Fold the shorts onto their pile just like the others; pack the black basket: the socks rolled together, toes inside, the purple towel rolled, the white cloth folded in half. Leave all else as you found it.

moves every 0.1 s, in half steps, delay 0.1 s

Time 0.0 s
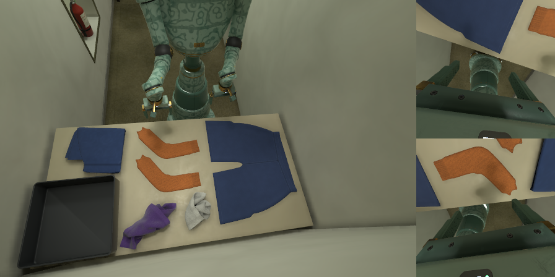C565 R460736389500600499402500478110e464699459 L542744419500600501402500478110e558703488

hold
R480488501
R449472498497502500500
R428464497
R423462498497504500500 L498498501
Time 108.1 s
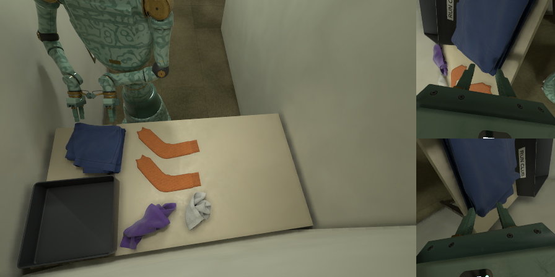C565 R347768394501574433497433426047e307716491 L392770397504575434492567574047e460722452

R522452477529510494500 L524454485529490507500
R521452475531512493503 L524454485529490507504e497498497
R521452475531512493500 L525454487528490506500e490498498
R522452477530510496503 L527454486528490506503
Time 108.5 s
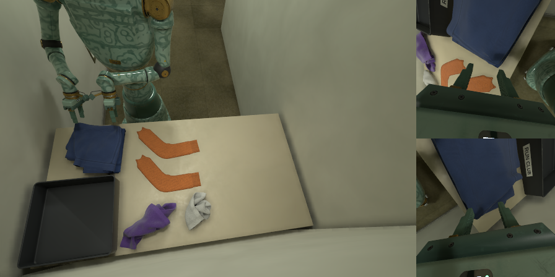C565 R351759389500586449489449415054e313718482 L397761394503586449484550585054e461722452

R521452478529510497500 L524454485529490507500
R521450478530510496503 L523452487529490507503
R521450478530510496500 L524452488528490506500e452494498
R521454478527510496500 L524456488525490505500e457490486
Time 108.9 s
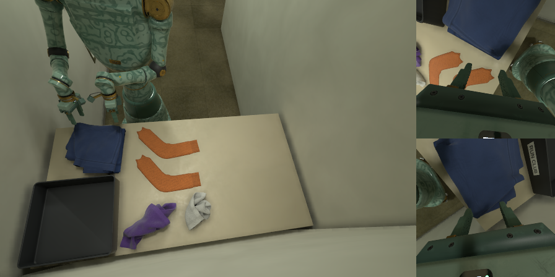C565 R356748384501595469481470407060e325719467 L402751391501595470476529592060e454722453

R513470487517506499500 L514472491515494503500e476492486
R505488496506502501500 L505490496506498501500
hold
R497500503
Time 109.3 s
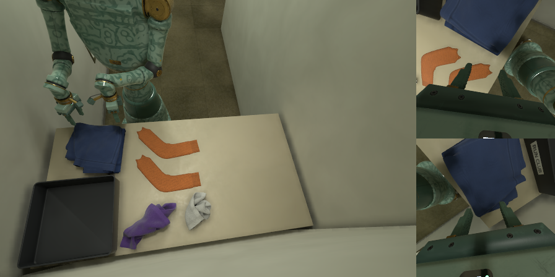C565 R358743382501598479477480405060e334717457 L405746390500598480472520594060e449720451

hold
hold
R500502500
hold
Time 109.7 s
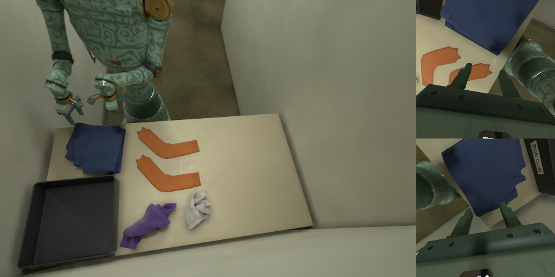C565 R358743382501598479477480405060e334717457 L405746390500598479472520594060e449720451

R497500500 L500500500
hold
R500500500 L500500500
hold
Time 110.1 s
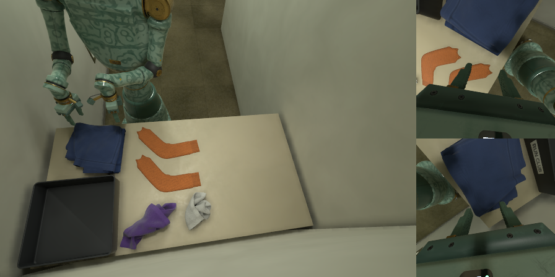C565 R358744382501598479477480405060e334717457 L405746390500598479472520594060e449720451

Le508500494
Le519498482
Le526496476
hold
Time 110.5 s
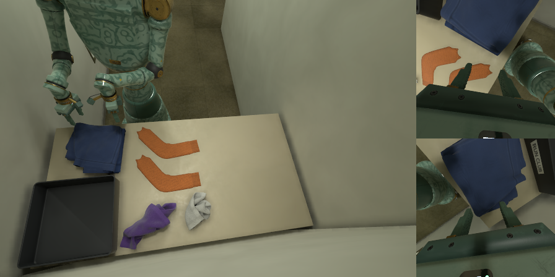C565 R358744382501598479477480405060e334717457 L405746390501598479472520594060e452720448

hold
hold
B500501501
B499506505
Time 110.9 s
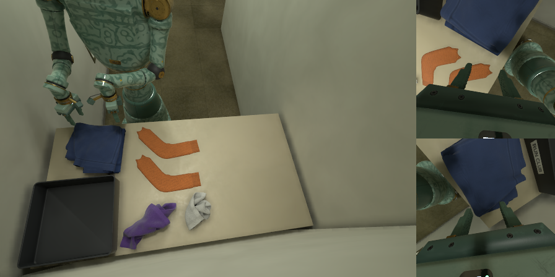C565 R358744382501598479477480405060e334717457 L405746390500598479472520594060e453720447

B498516511
B497526518
B496534525
B495541530
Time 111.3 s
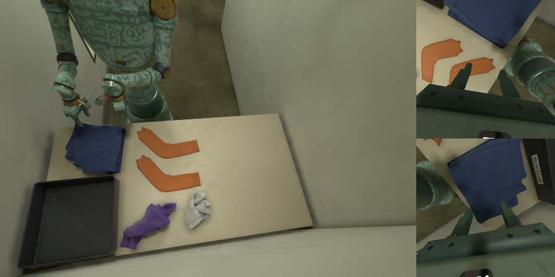C565 R370744380502598479481480404060e341717455 L417746390501598479468520593060e460720449

B495546533
B495548535
B494547535
B494546534
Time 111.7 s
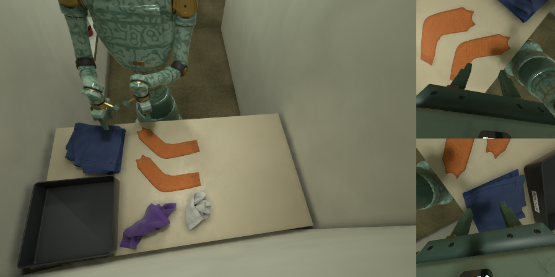C565 R402744377504598479491480403060e364717449 L447746391503598480459520589060e483720454

B495542530
B496536526
B497529521
B498519514
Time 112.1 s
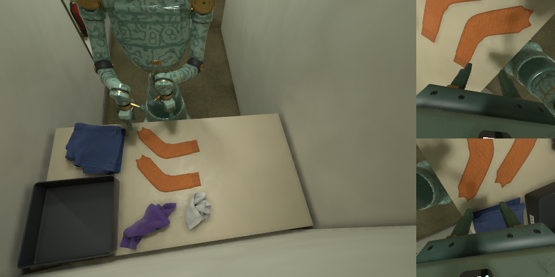C565 R429744377505598480499480402060e387717445 L473746396505598480451520585060e504720462

B499509506
hold
hold
hold
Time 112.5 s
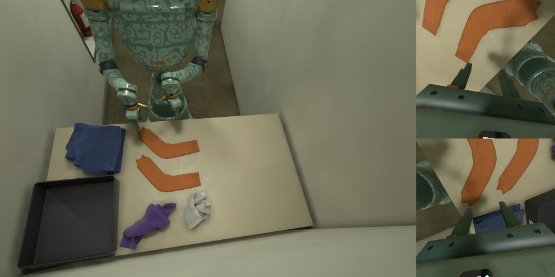C565 R434744377506598480501480402060e393717445 L478746397505598480450520584060e510720464

hold
hold
R498506501e496506498 L498506501e500506500
R497520500e491518495 L498520501e500520500
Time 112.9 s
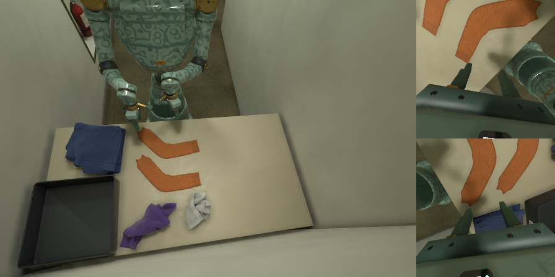C565 R434744377506598480501480402060e393717445 L478746397505598480450520584060e510720464

R500534500e489532493 L500534500e500536500
R503548500e486540493 L500548500e503544500
R500554500e484540493 L500554500e507544499
R498548501e486540493 L500548500e504544499
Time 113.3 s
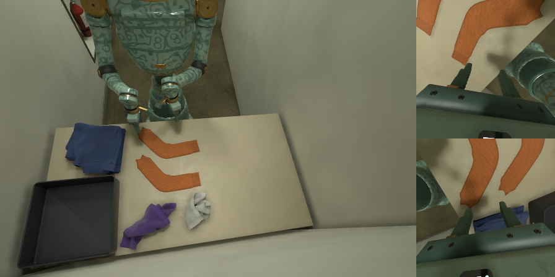C565 R434753377506598480501480402060e390723443 L478755397505598480450520584060e511726464

R500542500e488540492 L500542500e499544498
R501538502e490540490 L501538502e497544500
R500538500e490538490 L501538502e497544500
R500540500e488538489 L498540501e497544497
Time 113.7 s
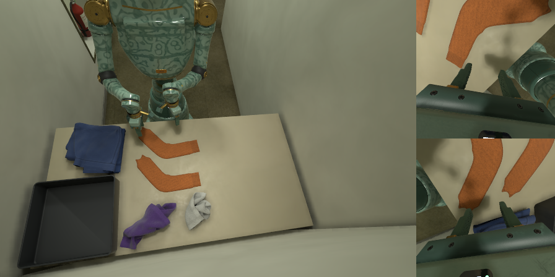C565 R434762377506598480501480402060e387732442 L478764397505598480450520584060e511736464

R500540500e483536486 L498538501e497544497
R500532500e480534482 L500530500e492544499
R498518501e479522478 L500520500e486536499
R498504501e483506483 L500506500
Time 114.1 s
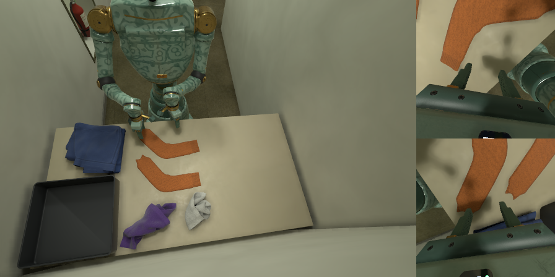C565 R434770377506598480501480402060e384740439 L478772397505598480450520584060e510746464

Re491496492
R501498502
hold
hold
